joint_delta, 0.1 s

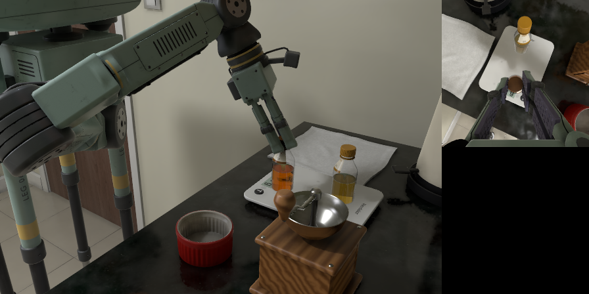R joints 56 107 -54 126 -76 92 55, 619 111 125, 41 18 -90, 39 -92 0, 24. Torso joints 590. Camera 949 -520 434, -54 73 -42, 80 59 -1

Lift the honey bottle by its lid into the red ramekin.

R500505509491509506495476
